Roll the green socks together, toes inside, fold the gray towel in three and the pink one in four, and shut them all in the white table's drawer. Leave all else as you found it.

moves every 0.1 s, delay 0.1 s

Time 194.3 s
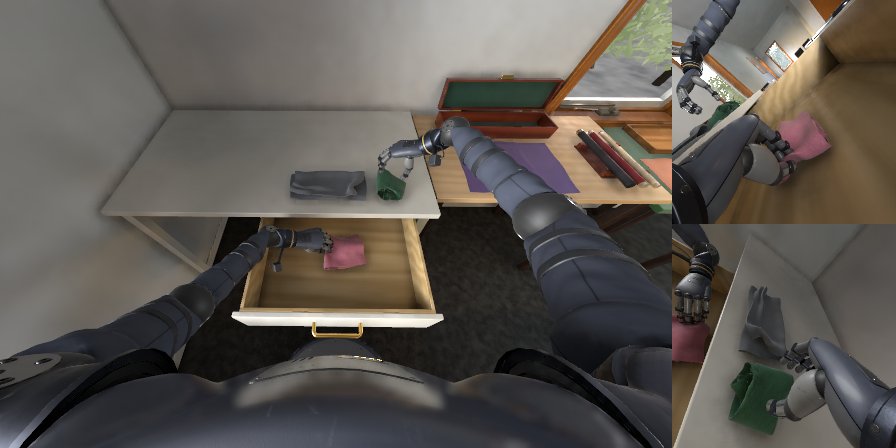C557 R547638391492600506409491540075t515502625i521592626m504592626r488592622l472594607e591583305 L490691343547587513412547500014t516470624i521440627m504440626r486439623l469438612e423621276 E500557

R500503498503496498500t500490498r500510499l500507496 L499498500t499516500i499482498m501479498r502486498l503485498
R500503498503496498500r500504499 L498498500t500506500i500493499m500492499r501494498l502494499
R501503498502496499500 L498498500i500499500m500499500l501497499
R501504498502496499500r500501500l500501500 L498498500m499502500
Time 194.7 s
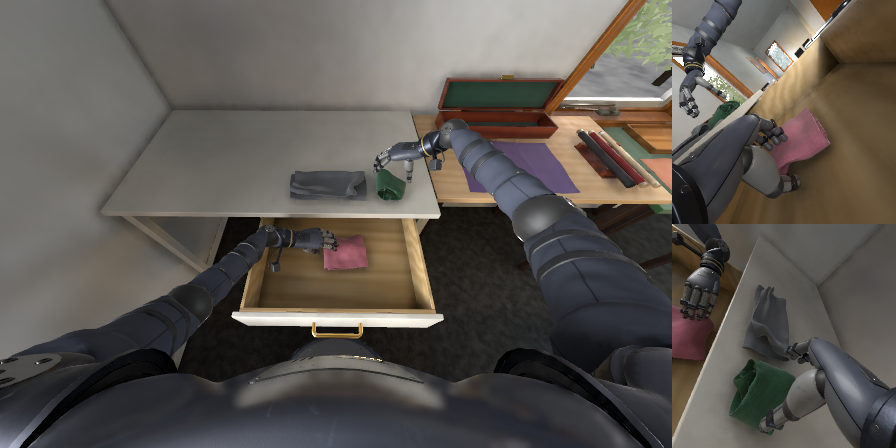C557 R547640390494599510406491534096t515488623i521606624m504606625r488606621l472604602e592584304 L489690343547587513412547500058t515489625i521417625m504415625r487418621l472416610e422621276 E500557

R500504498502496498500 L498499500
R500504498503496498500 L497499500m500501500
R500504497503496498500 L496496500500501501500
R501504497502496499500 L491484500500501508500
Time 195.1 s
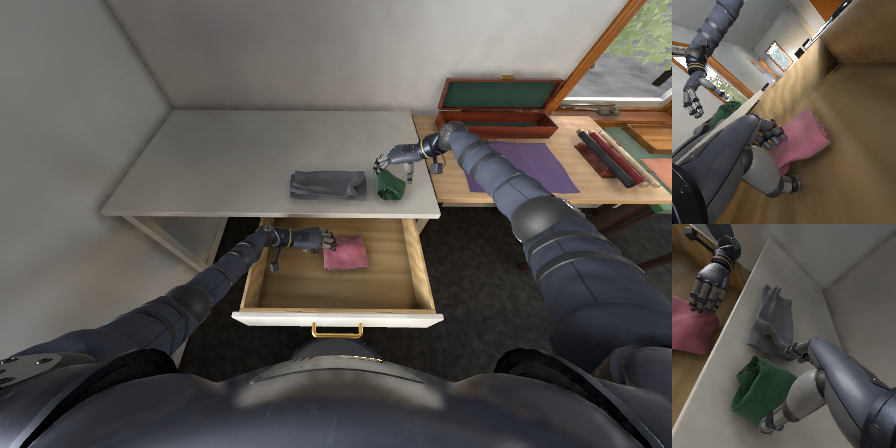C557 R547641389496599512405492529096t515488623i521606624m504606625r488607621l472605602e592585304 L488690343547587513412547500057t515489625i521418626m504417625r487417621l472416609e422621276 E500557

R501503498502496499500 L485470501501500514500
R500504499 L482461501500500516500
R499505499 L481459501499500514500
R500505500 L480457503499500511500
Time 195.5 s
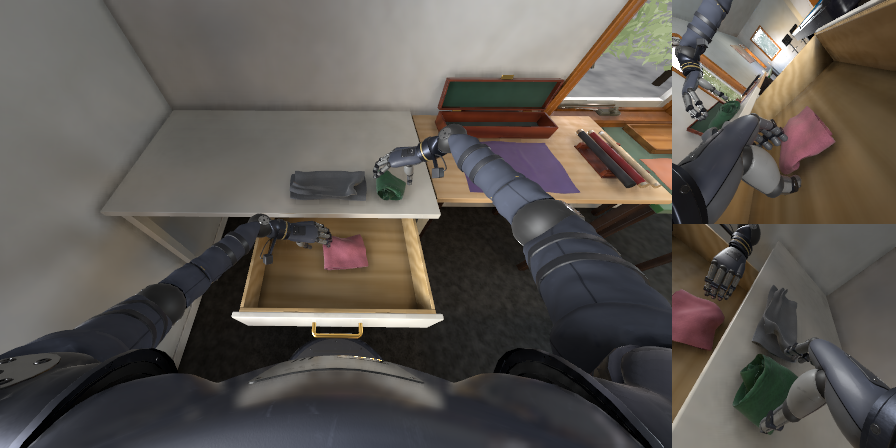C557 R548643389496599515403493524096t515488623i521606624m504606625r488607621l472605602e592586304 L482679344531594513405531501056t515489625i521418626m504418625r487417621l472415609e409616276 E500557

R501506500 L478455504498500509500
R500513500500500499500 L477454506497501508500e476472512
R499519500 L476455508497501507500
R499523500500500499500 L474458514498500506500
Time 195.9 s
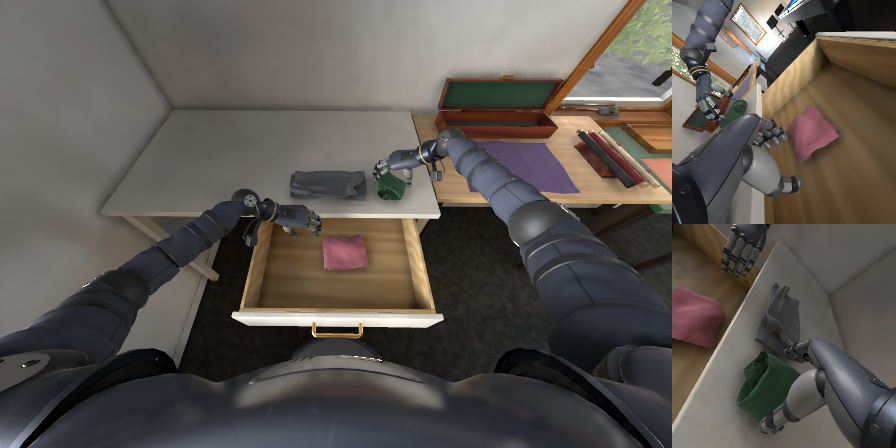C557 R548646389497599515403493524096t515488623i521606624m504606625r488607621l472605602e590587304 L472660345517598511401517501056t515489625i521418626m504418625r487417621l472415609e396605279 E500557

R500522500500500499500 L472462519499500506500
R500514500 L472467526500500505500
L470472531501500503500
L470477535501500502500
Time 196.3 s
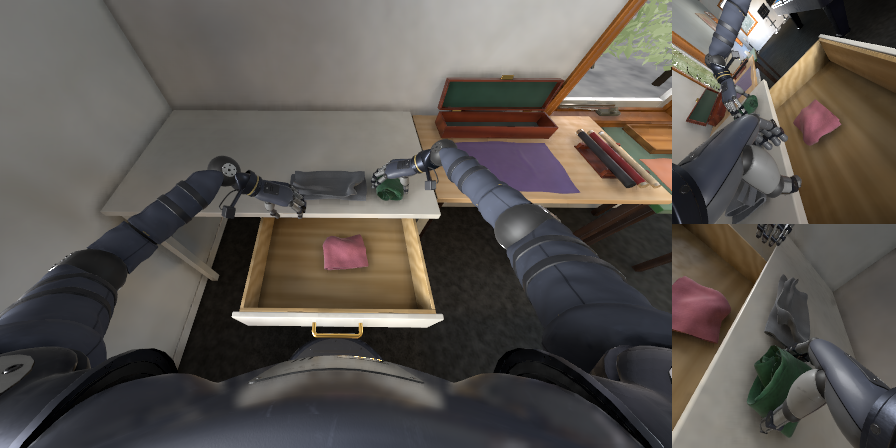C557 R548655389498599515403495524096t515488623i521606624m504606625r488607621l472605602e586590304 L460643353508599510400508500056t515489625i521418626m504418625r487417621l472415609e392595285 E500557

L470479537502500502500
L471480537502500502500
L473481534502500502500
L483488522
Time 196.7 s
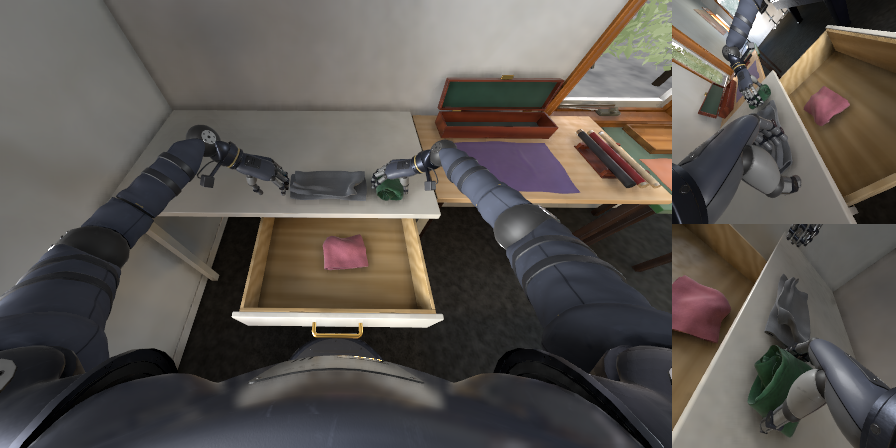C557 R548655389498599515403495524096t515488623i521606624m504606625r488607621l472605602e586590304 L445633371505599512400505501056t515489625i521418626m504418625r487417621l472415609e396587295 E500557

L494496507501500501500
L500500500
hold
hold
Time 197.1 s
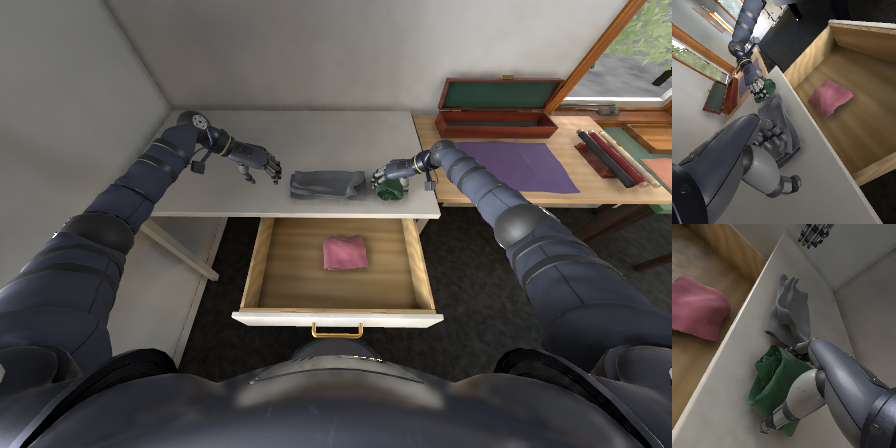C557 R548655389498599515403495524096t515488623i521606624m504606625r488607621l472605602e586590304 L442631374504599513400504501056t515489625i521418626m504418625r487417621l472415609e397586296 E500557

L500500500
hold
L500500500
hold
hold
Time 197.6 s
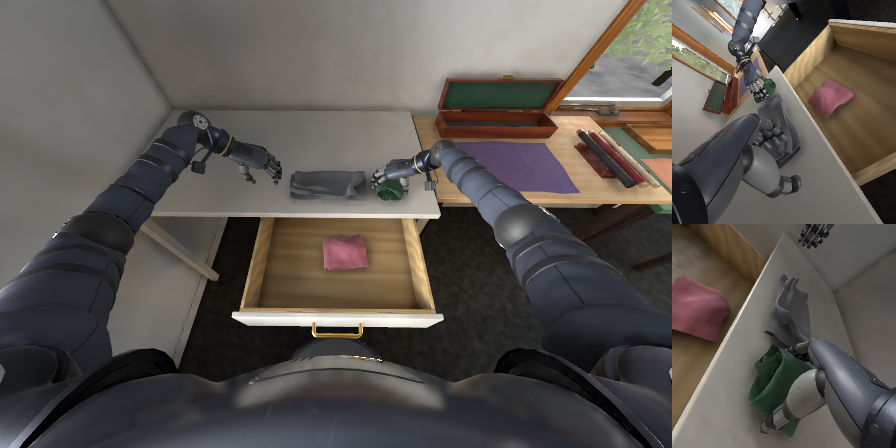C557 R548655389498599515403495524096t515488623i521606624m504606625r488607621l472605602e586590304 L443631374504599513400504501056t515489625i521418626m504418625r487417621l472415609e397586296 E500557

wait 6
Rt500510501i500495501m500494500r500495500l500496502
R499500500t500517501i500488501m500487500r500488500l500491505
Rt500516501i500487501m500487500r500488500
R499500500t500513500i500488500m500487500r500488500l500494503
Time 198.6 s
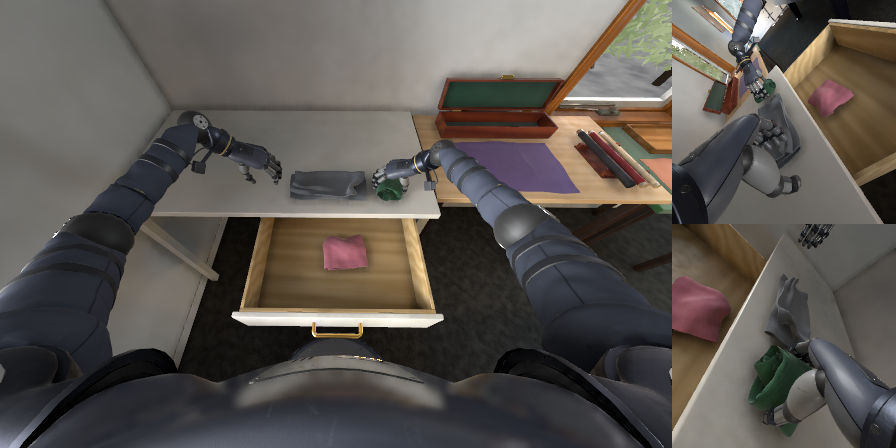C557 R547655389498599515403495524077t515502624i521594625m504595625r488596622l472597606e586590304 L443631374504599513400504501056t515489625i521418626m504418625r487417621l472415609e397586296 E500557

R499500500t500514500i500488500m500488500r500488500l501490503
R498500501t500514500i500489500m500488500r500488500l501489502
Rt500514500i500488500m500488500r500488500l500489501
R499500500i500488500m500488500r500488500l500487500
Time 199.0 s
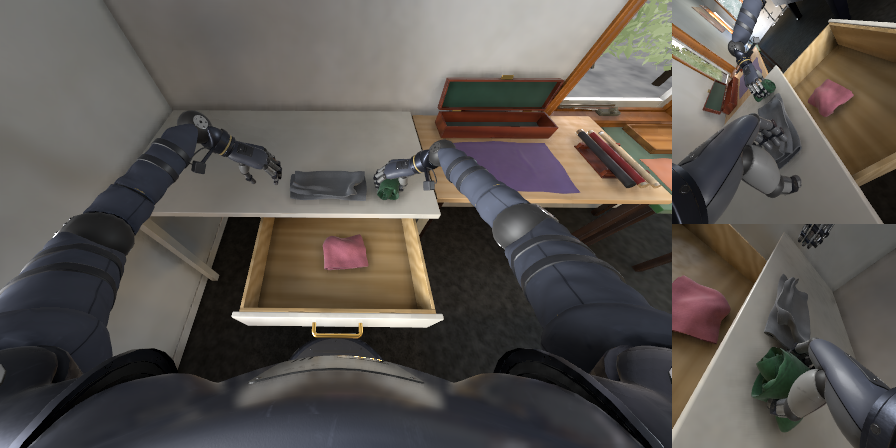C557 R547655389498599515403495523048t515517624i521580626m504580625r488582622l473584609e585590305 L443631374504599513400504501056t515489625i521418626m504418625r487417621l472415609e397586296 E500557

R499500500t500499500i500499500m499500500r500493500l500493500
Rt500507499i500496500m500499500r500494500l500493500
R499500500t501515497i500493499m500497499r500495500l500495500
R499500500t501518496i500490498m500494499
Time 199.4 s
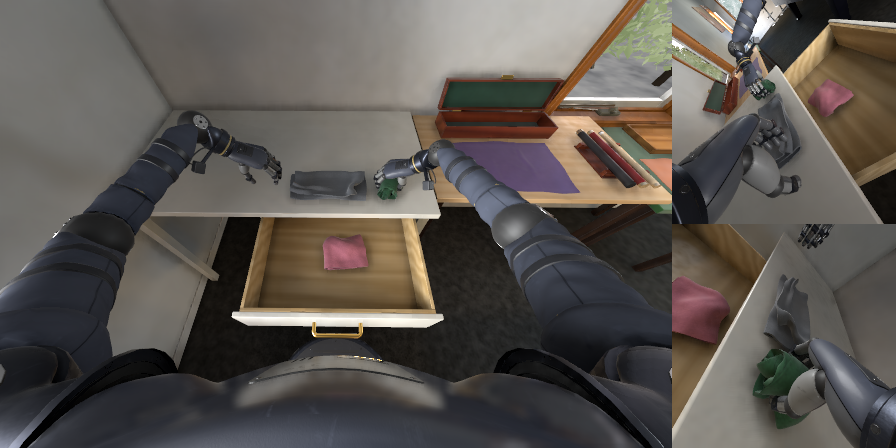C557 R546655389498599515403495524039t515522624i521575626m504577625r488574622l473575609e585590305 L443631374504599513400504501056t515489625i521418626m504418625r487417621l472415609e397586296 E500557

R498500500t501514497i500491498m500494499r500496500l500496500
Rt501510498i500493499m500495500r500496500l500496500
R499500500m500496500r500496500
R499500501t500504499m500497500r500496500l500497500
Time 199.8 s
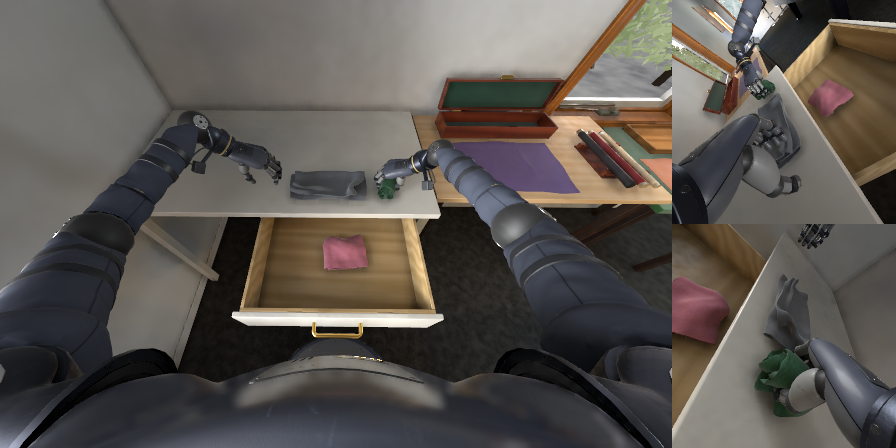C557 R546655389498599515403495524019t516534622i521568624m504569624r488569622l472570609e585590305 L443631374504599513400504501056t515489625i521418626m504418625r487417621l472415609e397586296 E500557

R499500501t500501500i500497500r500496500l500497500
R498500500t500499501i500498500r500496500l500497500
R498500500t500499501i500499500m500499500
Rt500499501l500498500
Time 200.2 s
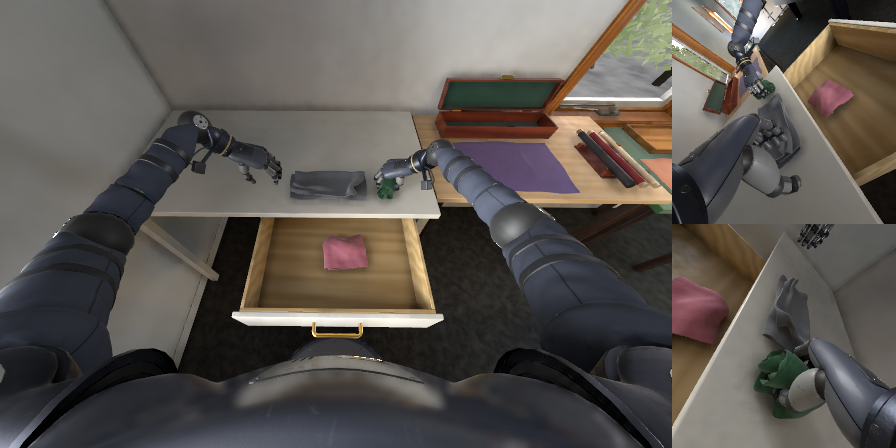C557 R545655389498599515403495524022t516531624i521567625m504568624r488565622l472566609e584590305 L443631374504599513400504501056t515489625i521418626m504418625r487417621l472415609e397586296 E500557

R499500500r500498500
Rt499500500
R499500501m500499501l500499500
R499500501t499500500
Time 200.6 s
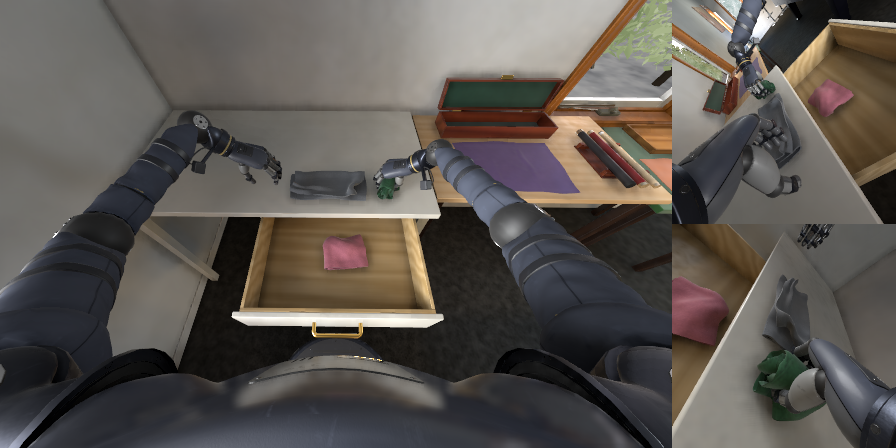C557 R545655389498599515403495524024t515529624i521567625m504567625r488563622l472565609e584590305 L443631374504599513400504501056t515489625i521418626m504418625r487417621l472415609e397586296 E500557

R499500500
hold
Rr500498499l500499500
hold
R500500500
R501490498r500499500e510494499
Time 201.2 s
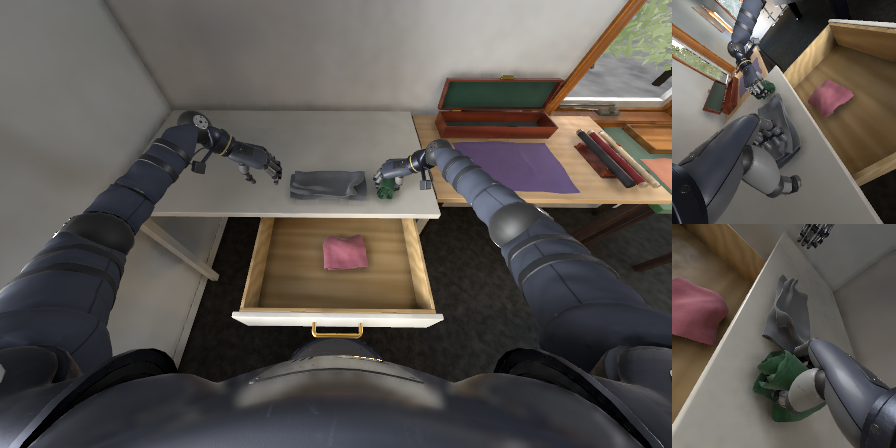C557 R544655389498599515403495524024t515528624i521567625m504567626r488562621l472564609e584590305 L443631374504599513400504501056t515489625i521418626m504418625r487417621l472415609e397586296 E500557

R503477496
R506469495
R506469494
R505469495
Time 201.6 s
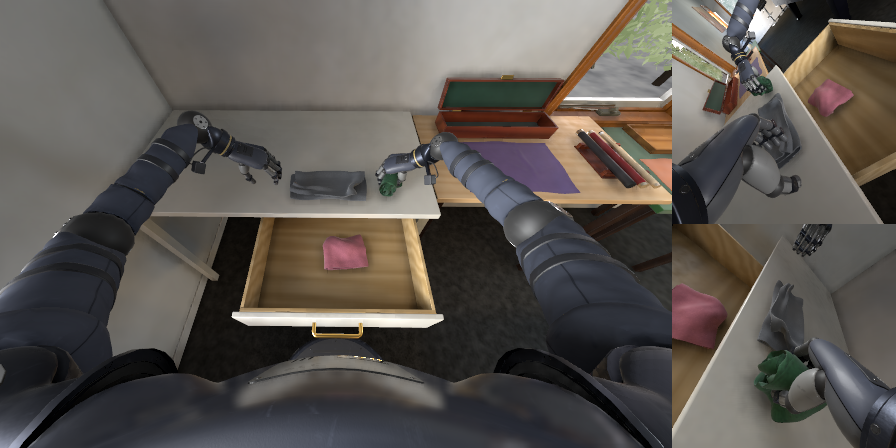C557 R546645388498599515403495524024t515528624i521567625m504567626r488562622l472564609e593586303 L443631374504599513400504501056t515489625i521418626m504418625r487417621l472415609e397586296 E500557

R504470496
R503479497
hold
hold
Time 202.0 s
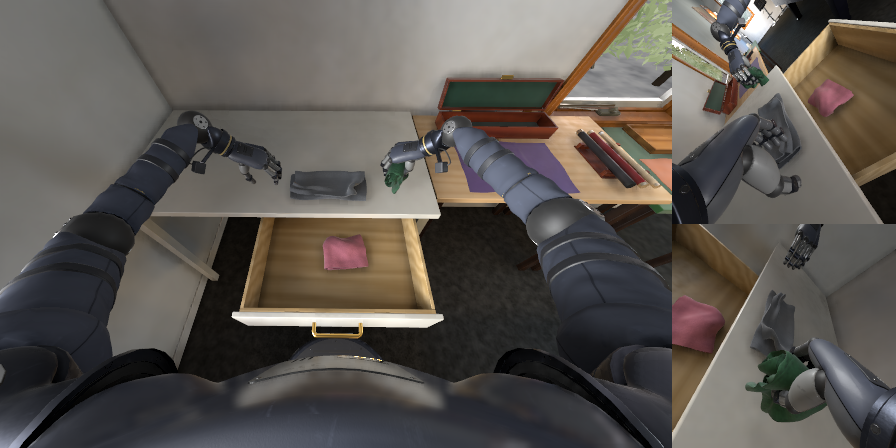C557 R548635386498599515403495524024t515528624i521567625m504567626r488562622l472564609e597583302 L443631374504599513400504501056t515489625i521418626m504418625r487417621l472415609e397586296 E500557

R500500500
hold
hold
hold
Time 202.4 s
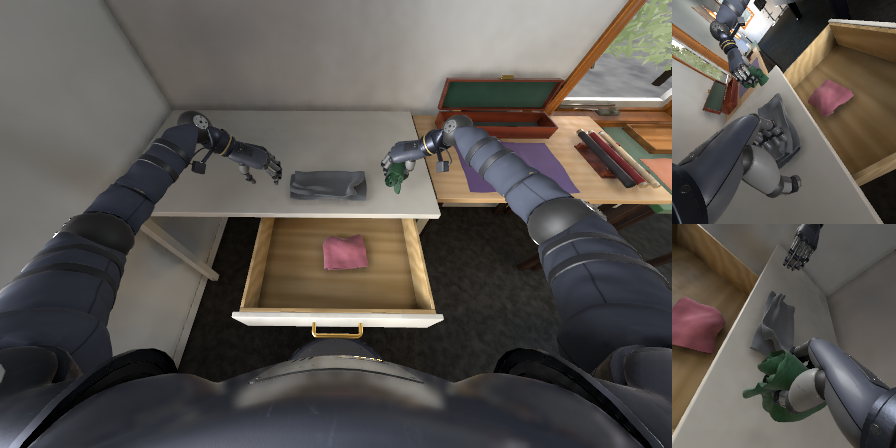C557 R548635386498599515403495524024t515528624i521567625m504567626r488562622l472564609e597583302 L443631374504599513400504501056t515489625i521418626m504418625r487417621l472415609e397586296 E500557

R500502485498508499500
R500504469496515499500
R500505461495518500500e536499470
R500504461496519500500e532495473
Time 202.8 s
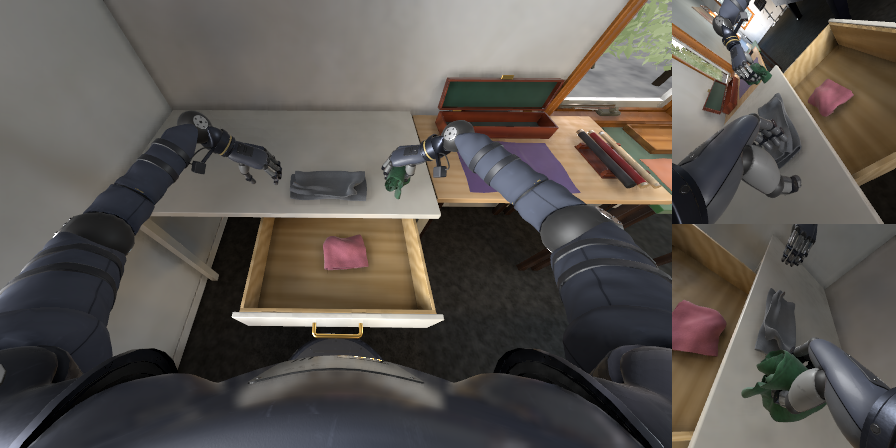C557 R548636379501599512406497534024t515528624i521567625m504567626r488562622l472564609e604583296 L443631374504599513400504501056t515489625i521418626m504418625r487417621l472415609e397586296 E500557

R500505462495519500500
R499506462495518501500
R499506463495518501500
R500507464495519500500
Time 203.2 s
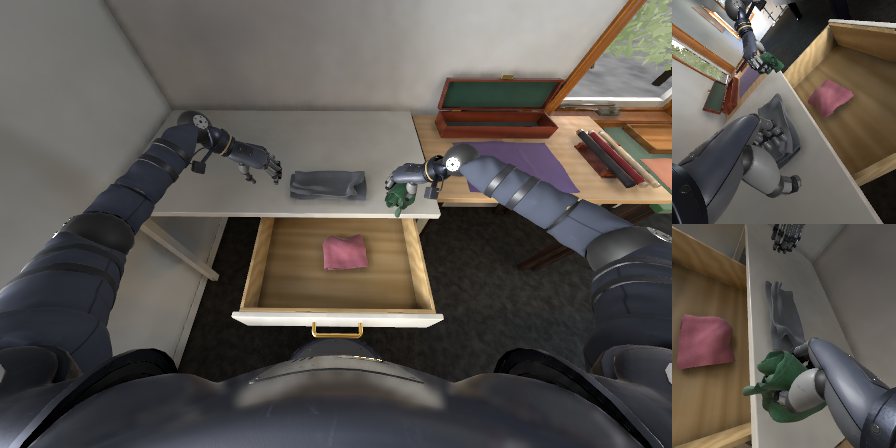C557 R548638363503600505419499559024t515528624i521567625m504567626r488562622l472564609e616582286 L443631374504599513400504501056t515489625i521418626m504418625r487417621l472415609e397586296 E500557

R500510468495519500500
R500515473495518500500
R500523477496513500500
R500532481497507499500 L500500501
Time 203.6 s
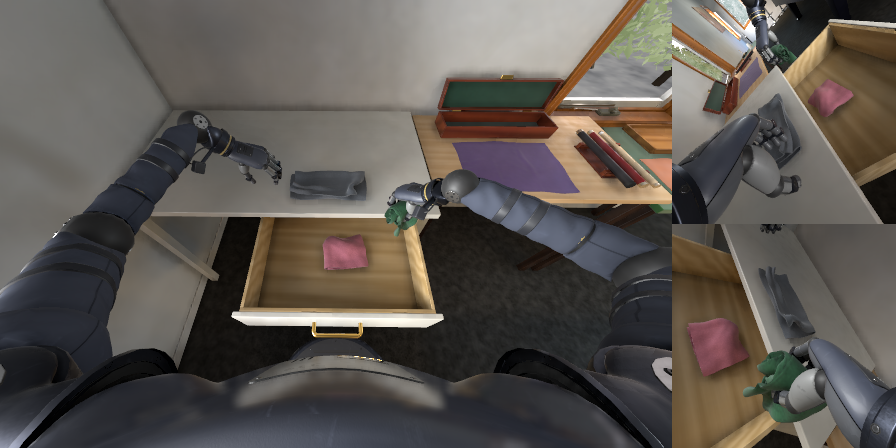C557 R548644348503600497440504580024t515528624i521567625m504567626r488562622l472564609e621584277 L443631374504599513400504501056t515489625i521418626m504418625r487417621l472415609e397586296 E500557

R500539488
R500543495
R500545499499500499500
R499545499
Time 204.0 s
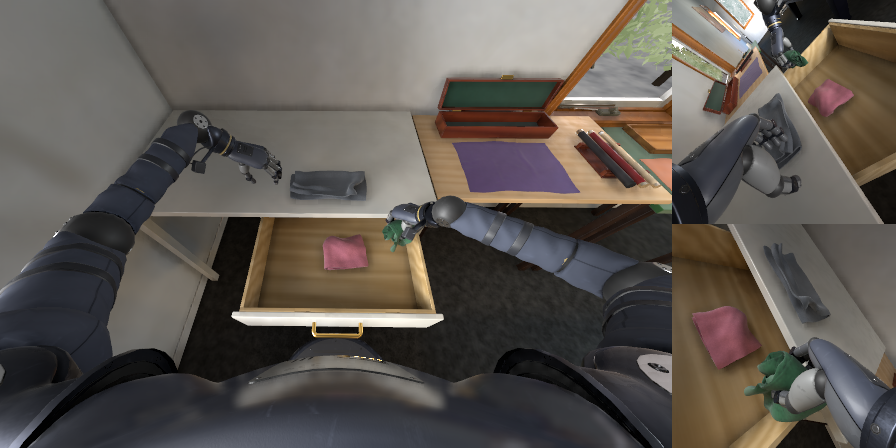C557 R548661343504600494443507582024t515528624i521567625m504567626r488562622l472564609e617591275 L443631375504599513400504501056t515489625i521418626m504418625r487417621l472415609e397586296 E500557

R500545500e487516502
R500544500499500500500
R500544500
R500542499500500499500
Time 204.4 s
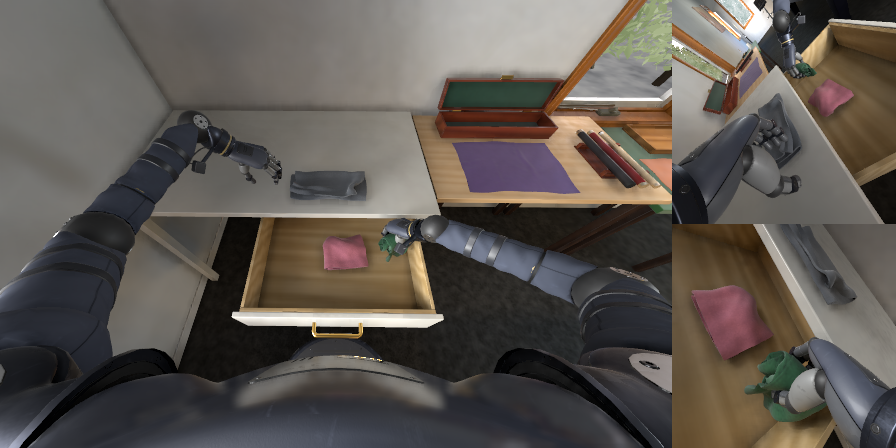C557 R548681343504600493443509582024t515528624i521567625m504567626r488562622l472564609e611599276 L443631375504599514400504501056t515489625i521418626m504418625r487417621l472415609e397586296 E500557

R500526499
R500508500
hold
hold
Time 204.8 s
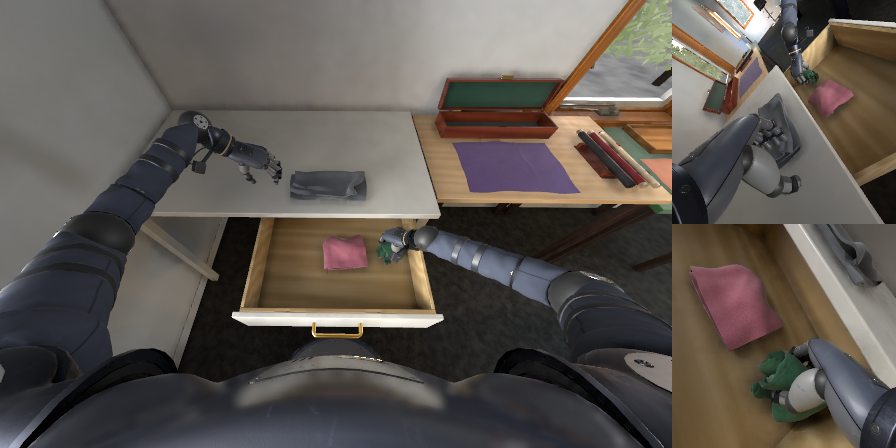C557 R548690343505600493443509582024t515528624i521567625m504567626r488562622l472564609e608602276 L443631375504599513400504501056t515489625i521418626m504418625r487417621l472415609e397586296 E500557

R500499500t501500500i500500501m500501500r500501500l500501500 Lt500503500i500497500m500497500r500497500l500497500
R500498500t500492501i500508502m500508501r500510501l500509502
Rt500480501i500519501m500519501r500520501l499519502
R500498500t500476499i500523499m500519500r500524500l498526499
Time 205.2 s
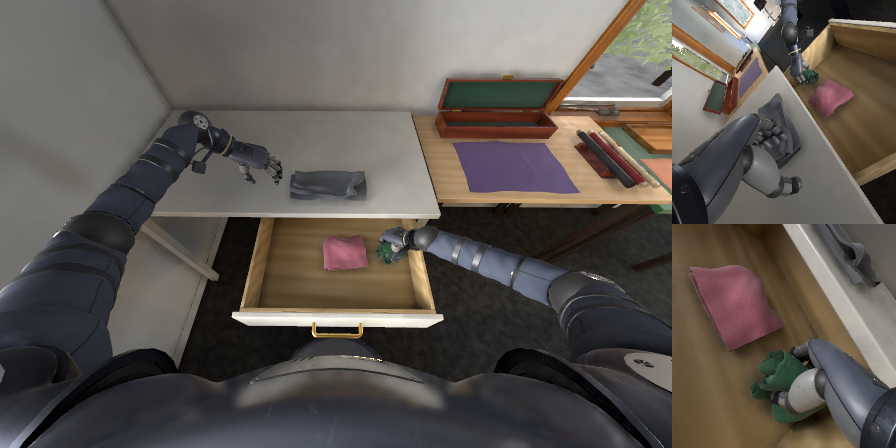C557 R548690343505600493443509582034t515523625i521572627m504572626r487568622l472569611e608602276 L443631375504599513400504501061t515491625i521415626m504415625r487415621l472413609e397586296 E500557

Rt500482499m500517499l500517497
R500498501r500512499l502511497
Rl502505498
R500499500
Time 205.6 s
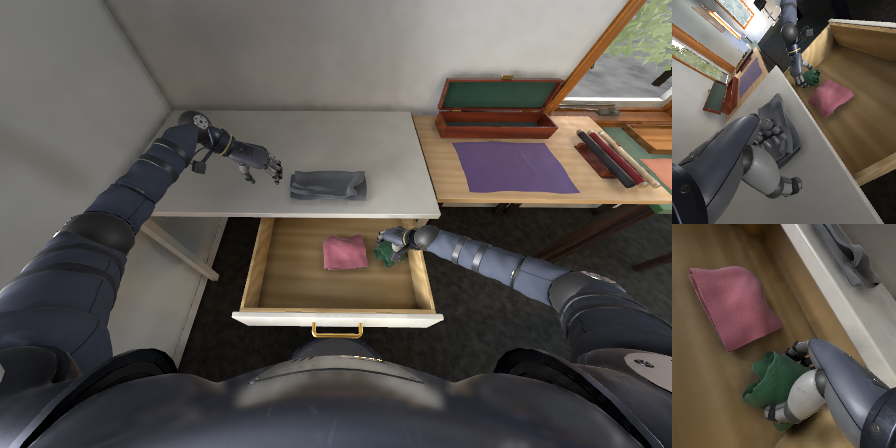C557 R548689343505600493443509582075t515502625i521592625m504592626r487591622l473590609e609602276 L443631375504599513400504501062t515492625i521415626m504415625r487415621l472412609e397586296 E500557

R500499499
R500498499
hold
R500499500
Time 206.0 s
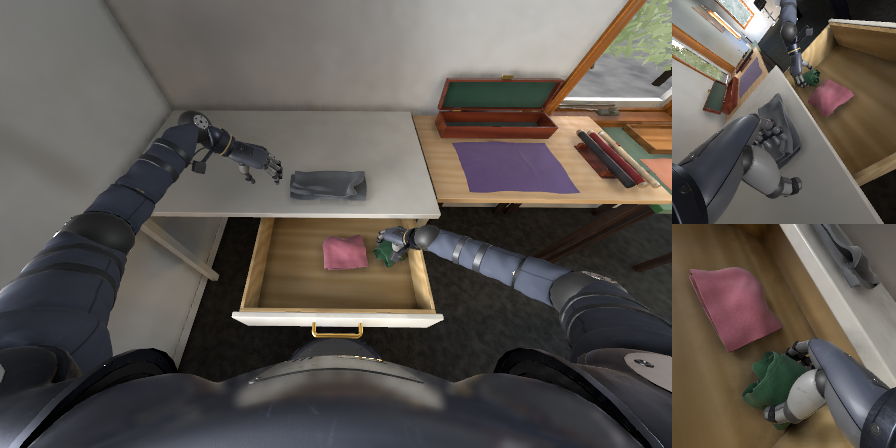C557 R548689343505600493443509582076t515501624i521592625m504592626r487593622l473593608e609602276 L443631375504599513400504501062t515492625i521415626m504415625r487415621l472412609e397586296 E500557

R500499500
R500498500
hold
R501495500
R501477499
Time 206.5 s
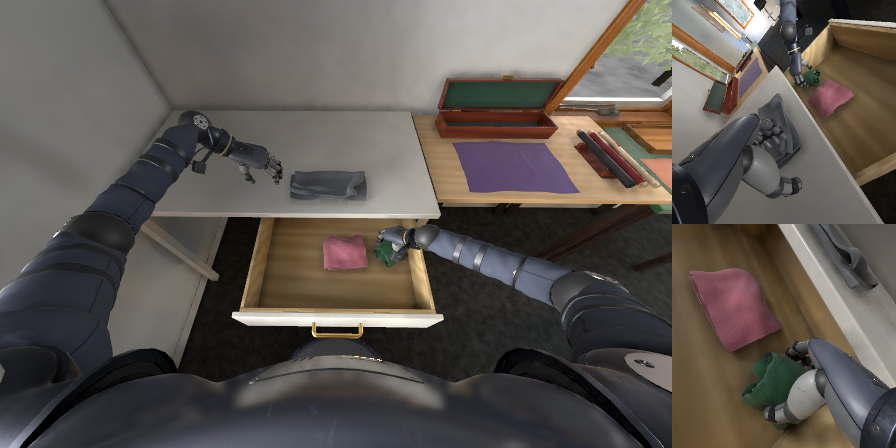C557 R548688343505600493443509582076t515501624i521592625m504592626r487593622l473593608e609601276 L443631375504599513400504501062t515492625i521415626m504415625r487415621l472412609e397586296 E500557

R500458499501500501500
R499449498
R500448498501500501500
R498448501e514477502
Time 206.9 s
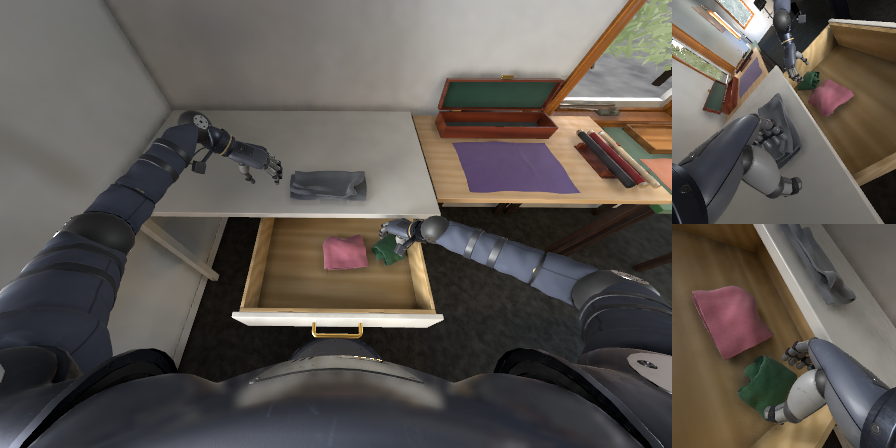C557 R548670343504600494443507582076t515501624i521592625m504592626r487593622l473593608e617593274 L443631375504599513400504501062t515492625i521415626m504415625r487415621l472412609e397586296 E500557

R495450505501499501500e510479506
R489457511502494500500
R484465518503487500500 L502502502
R478474526504481499500 L514509511502497499500
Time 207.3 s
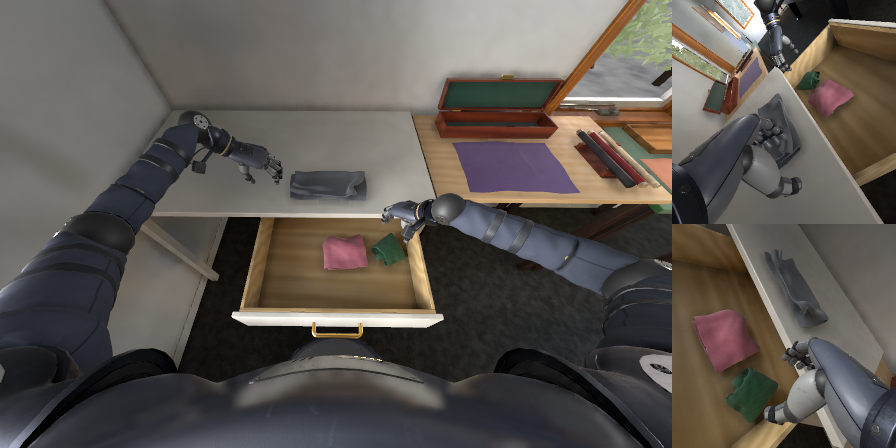C557 R546652345504600497440505580076t515501624i521592625m504592626r487593622l473593608e619587277 L443631375504599513400504501062t515492625i521415626m504415625r487415621l472412609e397586296 E500557

R476482531505478498500 L527518522504495498500
R474486534505477499500 L534522527505494498500
R473488536505477499500 L535522528505493498500
R474492537506477499500 L535522527506493497500e531505513
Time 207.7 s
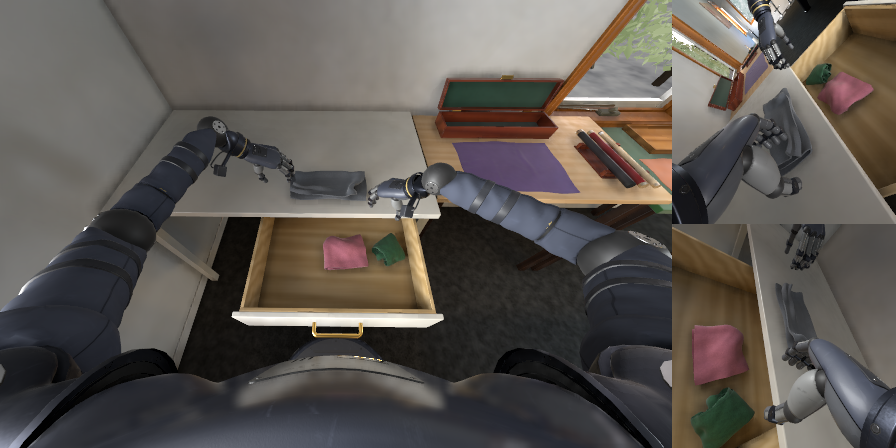C557 R534642360505600506416501555076t515501624i521592625m504592626r487593622l473593608e608584292 L454638384506598519400507494062t515492625i521415626m504415625r487415621l472412609e409590302 E500557

R475495538507479499500 L531520525506494498500
R478501542507482501500 L519512515504496499500
R481507545508485504500 L507504505
R485510545509488505500
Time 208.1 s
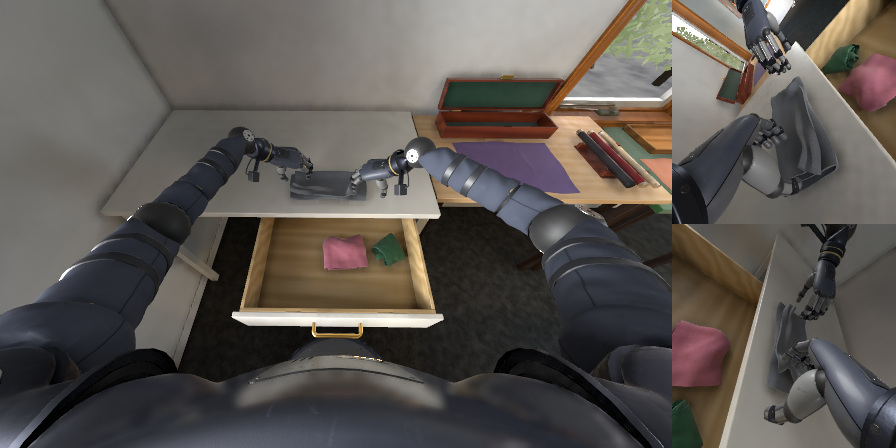C557 R524642377502599516404497528076t515501624i521592625m504592626r487593622l473593608e591586304 L465645393506597525401510487062t515492625i521415626m504415625r487414621l472412609e418591305 E500557

R486511541508489504500
R491509527506493502500
R497504510503497501500
R502501501
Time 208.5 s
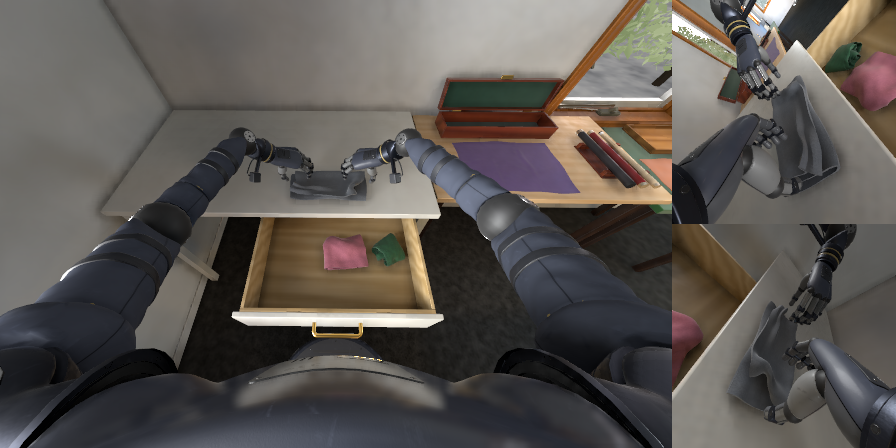C557 R518645392494597524402490515076t515501624i521592625m504592626r487593622l473593608e577588309 L465645393507596525401510487062t515492625i521415626m504415625r487414621l472412609e418591305 E500557

hold
hold
hold
R502514501502500502500t500504500i500494500m500495500r500496500l500495501 L498514500503500497500
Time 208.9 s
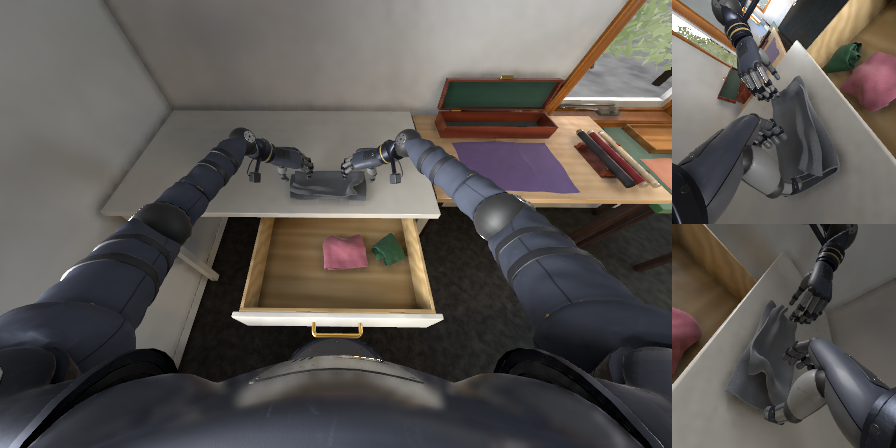C557 R518645392493597525402489514076t515501624i521592625m504592626r487593622l473593608e577588309 L465645393507596526401510487062t515492625i521415626m504415625r487414621l472412609e417591305 E500557

R504526501504500505500 L496526500506500495500
R503529500t500504500i500494500m500495500r500496500 L497530499
R501524500502500501500t500501500i500499500m500500499r500496500 L500524500502500499500
R500515500t500505500i500497500m500499500 L500515500
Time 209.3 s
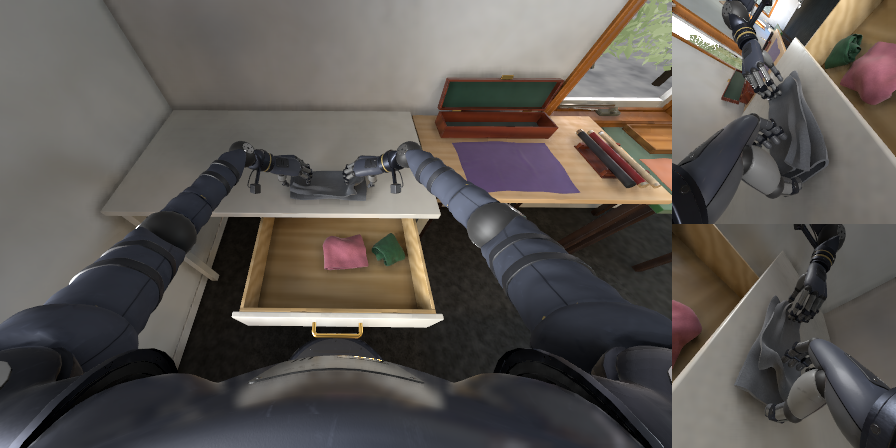C557 R519655393489595529402485513066t515505624i521586625m504587625r487588622l474585610e573593307 L464655393511595531402515488062t515492625i521415626m504415625r487414621l472412609e421596303 E500557

Rt501503500i500499500m500498500
Rt502505500i500497500m500498500r500494500l499498499
Rt503512500i500493500m500496500r500494500l499497499 Lt502501500
Rt503518499i500490499m500495499r500495500 Lt502496500i501503499m500504500r500505500l500505500
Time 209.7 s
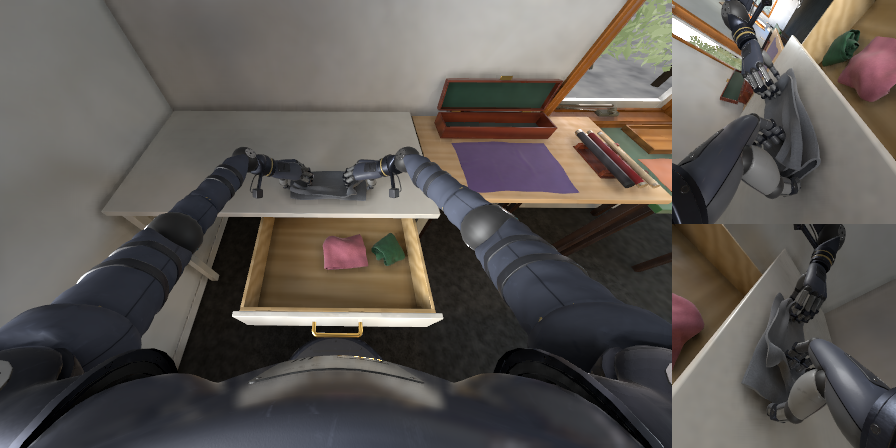C557 R519656393490595530402485513064t513506624i521585625m504586625r487585622l473585610e573594308 L464656394511594532402515488061t513491624i520415626m504415625r487414621l472412609e421596304 E500557

R499505501t503519499i500490500m500495500r500497500l499498499 L500504501t502495500m500505500
R498503501t503516498i500489499m500493499r500495500l500496500 L501504501i500505500m500505500r500505500l500505500
R498502501t502512498i500488499m500493499r500493500l500494500 L503504501t501495500i500506500m500505500r500505500l500505500
R499502501t501509499i500488499m500492500r500492500l500493500 Lt501495500m500505500r500505500l500505500
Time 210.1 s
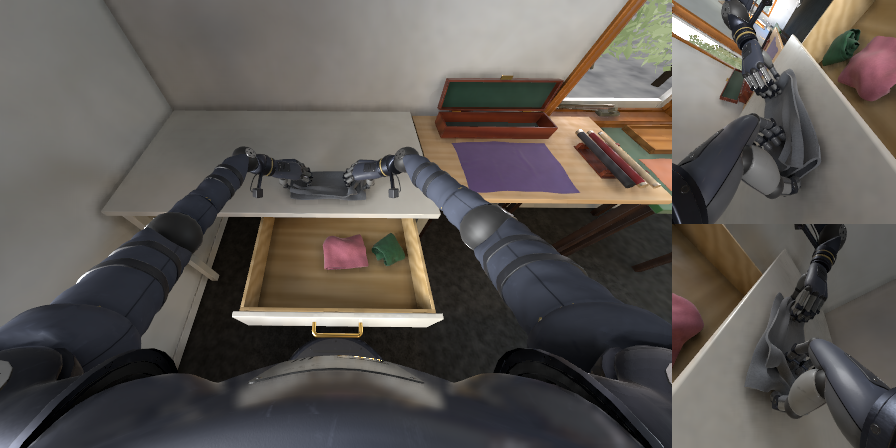C557 R519656393489595530402485513036t516526623i521576625m504578624r488577622l472579609e572594307 L464656393511594531402515487057t514490624i521417625m504420625r487420621l472418609e422596304 E500557

R500502501t500507499i500489499m500494500r500493500l500493500 L503504500i500505500m500505500r500505500l500505500
R500502501t500506499i500489499m500494500r500494500l500494500 L503503500t502495500i500505500m500505500r500505500l500505500
R500502501t500506498i500488498m500494499r500494500l500494500 L502503500t502495500i500505500m500505500r500504500l500505500
R500503501t501506499 L502503500t502495500i500505500m500505500r500505500l500505500
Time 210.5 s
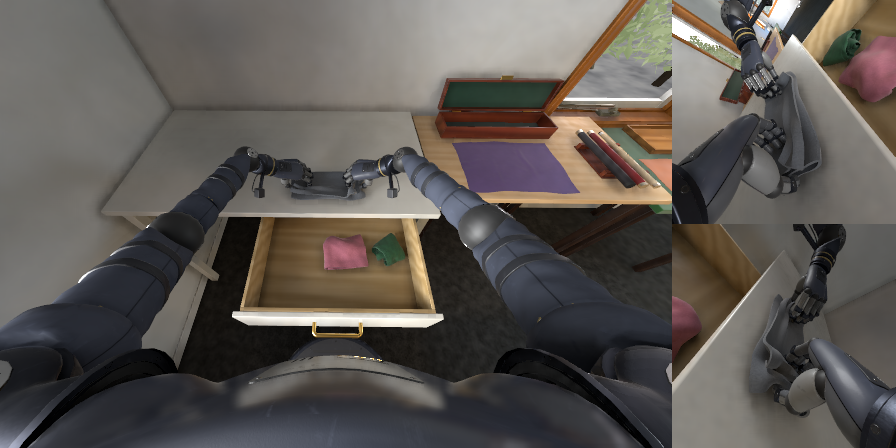C557 R517656393489595530402484513022t516533622i521570625m504570624r488568622l472570609e571594307 L466656393511594531402515488048t513486624i521422625m504426625r487426621l472425609e422596304 E500557

R500503500t501506499i500489498m500496500r500496500l500496500 L502503500t502495500i500505500m500505500r500504500l500505500
R500503500t501506499i500489498m500496500 L502503500t502495500i500505500m500505500r500504500l500505500
R500503501t501507498i500489498r500497500l500497500 L502503500t501495500i500505500m500505500r500504500l500505500
R500503501t501508498i500489498m500496500r500497500l500497500 L502503500t501495500i500505500m500506500r500504500l500505500
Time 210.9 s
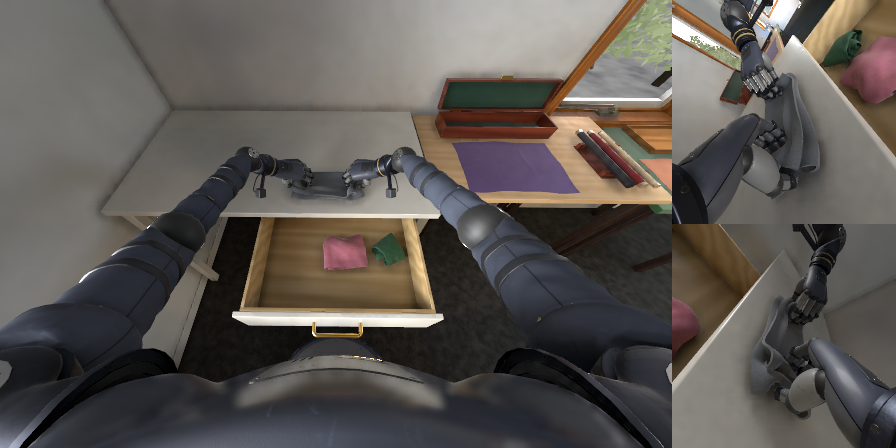C557 R516656393488595530402484513018t516534622i521568625m504567624r488564622l472566609e571594307 L466656394511594531402516488040t514483624i521425625m504430626r487431621l472431609e423596304 E500557

R500503500i500489498r500497500 L502503500t501496500i500505500m500506499r500504500l500505500
R499503500t501509497i499489497m500496499r500497499l500498500 L502503501t500496500i500505500m500506499r500504500l500505500
R499504501t501510497i499489497m500496499r500497499l500498500 L502503501t500496500i500505500m500506499r500504500l500505500
R499503501 L501503500t500496500i500505500m500505500r500504500l500505500
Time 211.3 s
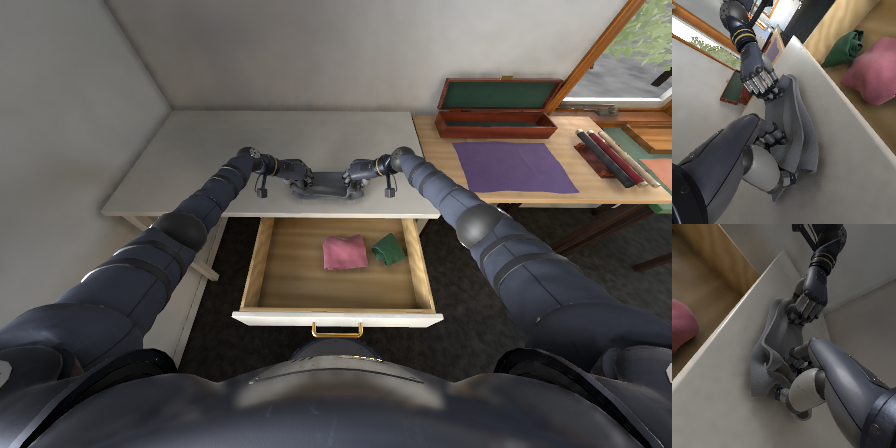C557 R515656393488595530402484513016t515534622i521565625m504564625r487561622l472563609e570594308 L468656394512594531402516488028t515477624i521431625m504437625r487436621l472438609e423596305 E500557

R498503501 L501504500t500496500i500505500m500505500r500504500l500505500
Rt502511497i500490497m500497499r500498500l500499500 L501504501t500495500i501505500m500505500r500504500l501505500
R498503500 L501503501t500495500i501506500m500506500r500504500l501505500
R498503500i500490498m500497499 L501504500t500494500i500506500m500506499r500504500l500505500
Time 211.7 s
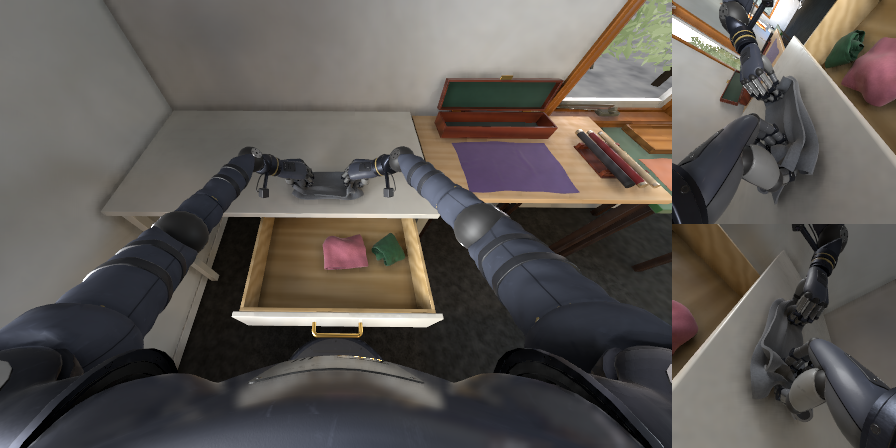C557 R515656394489595530402484513014t514534622i521563625m504563624r487560622l472561609e569594308 L469656394512594532402516488020t514474624i521435626m504441626r487441621l472444609e424596305 E500557

Lt501493500i500506500m500507499r500505500l500505500
Rt503512497m500497499l500499500 Lt501492500i500507500m500507499r500505500l500505500
R499504500i500490497m500497499r500498500 Lt501497499i500503499m500507499r500505500
Lm500507499r500505500
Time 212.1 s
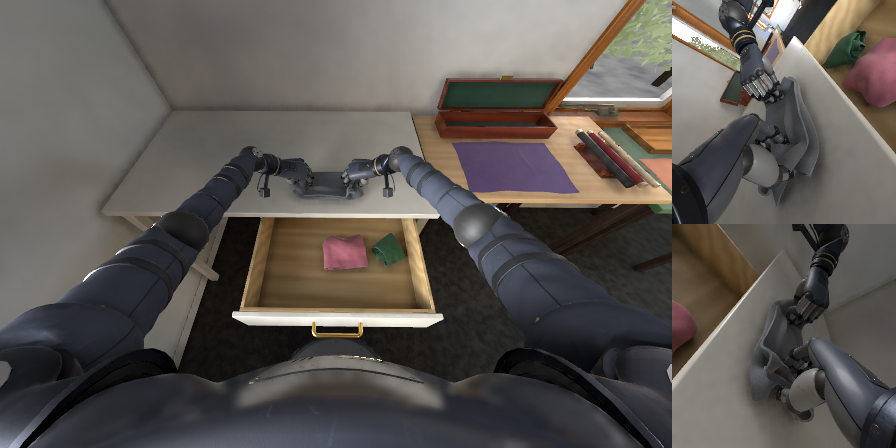C557 R514656394489595530402484513014t513534623i521562625m504562624r487559622l472560609e569594308 L469656394512594532402516488016t514473625i521438627m504446626r487446621l472449609e424596305 E500557

Rt503513496m500496499l501499500 Lt502489498i500508498m500503498r500504500l500499500
R499503500i499490497 L498505500t503482496i500511497m501504497
Lt503476494i500514496m501505496
Rr500498500l500499500 Lt504477494i499514496
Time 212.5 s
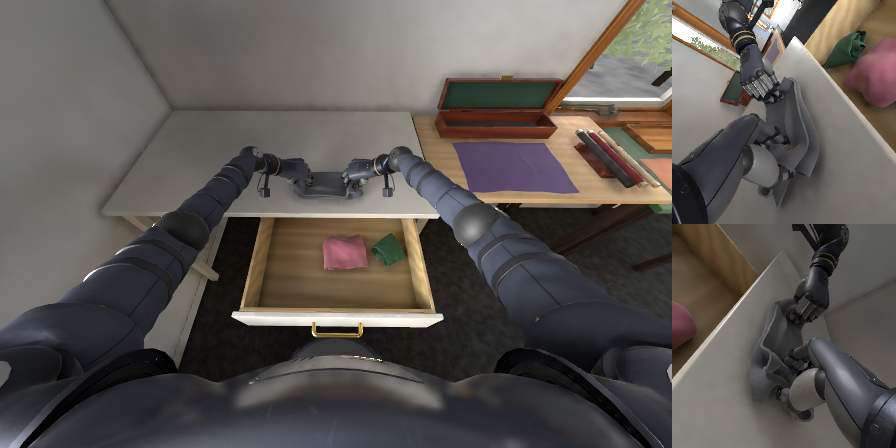C557 R514656394489595530402484513013t513534623i521562625m504562625r487558622l473559609e569593308 L470656394512594532402516488010t513469625i521440626m504447626r487451622l472450609e424596305 E500557

R500503500 Lt504480494
Lm500508497r501501500
Lt504481494r501502500l500501500
hold
R500493498499500497500e510494502 L497495498499500503500i499513495
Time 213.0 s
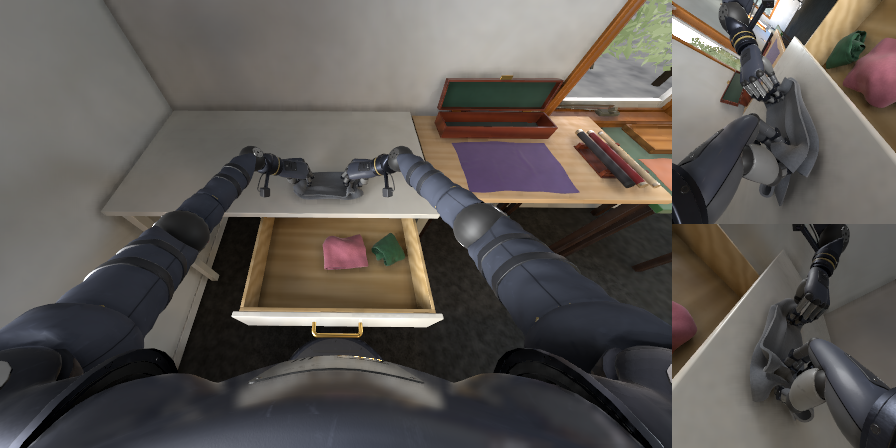C557 R514656394489595530402484513013t513534623i521562625m504562625r487558622l473558609e569593308 L470656394512594532402516488007t513466625i521442626m503446626r488451622l472450609e424596305 E500557

R500477494499500494500e524487502 L497478494498500506500t504480493m501509496
R500464491499500492500e528481503 L498465490498500508500
R500459489499500492500t503512497e524478504 L499459488499499509500
R501470491499500494500t503513496i500490497m500496499e515482504 L499469491500499507500
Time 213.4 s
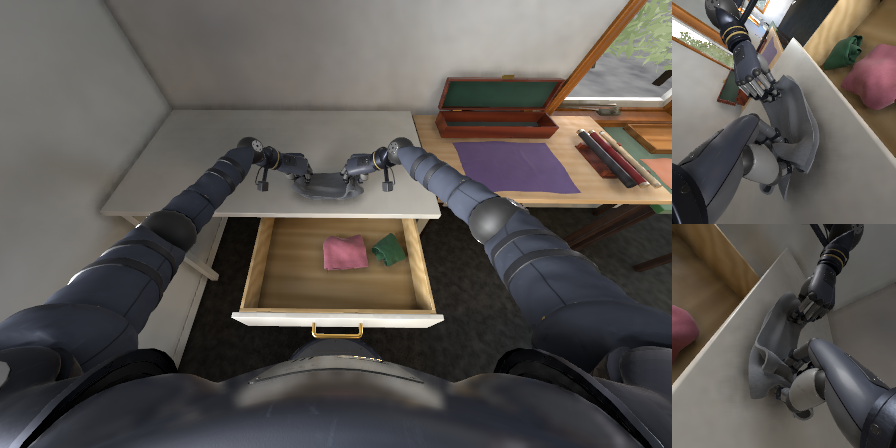C557 R514645390497596529401493513013t514534623i521562625m504562625r487557622l473558609e579586308 L469646390504595530401508488006t513466624i521443626m503446627r488452622l472451609e415592303 E500557

R502487496i500489497r500498499 L499485496
Rt503514496m500495499l500499500
L498501501499500500500
hold
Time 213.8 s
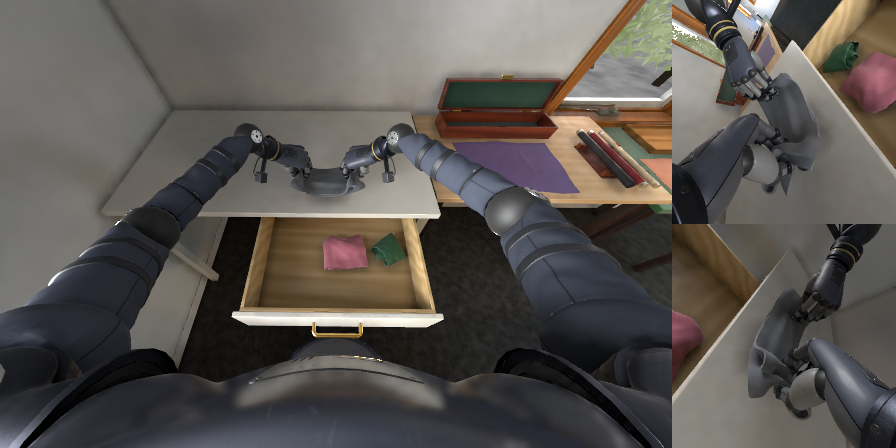C557 R514640389500596528401496513012t514535623i522562626m504562625r487557622l473558609e581584309 L469640389499595530401503487006t514466624i521443626m503446626r488452622l472451609e413591303 E500557

Rt502514495i499487496m501494498r501497500l500499500
hold
Rl500499500
Rr500498499
